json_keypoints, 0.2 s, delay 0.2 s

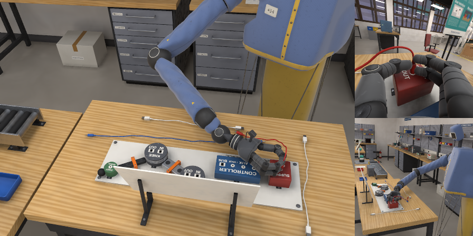R 666 337 84, -9 99 -5, 99 10 6, 2, tips 0 -15 158, 15 8 160, -15 12 159. Base. Camera 1448 573 1028, -53 -51 -68, -66 75 -5
{"arm": {"points": [677.5, 218.1, 89.7, 655.2, 336.3, 83.5, 677.5, 338.5, 84.9], "thumb": [0.0, -15.2, 158.0], "index": [15.2, 7.6, 160.3], "middle": [-15.2, 11.8, 159.3]}, "base": [0.0, 0.0, 0.000]}

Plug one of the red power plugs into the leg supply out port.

{"arm": {"points": [677.7, 216.8, 79.7, 656.7, 335.2, 73.4, 676.5, 337.2, 74.6], "thumb": [0.0, 6.9, 143.0], "index": [15.2, -12.4, 147.3], "middle": [-15.2, -6.3, 148.4]}}
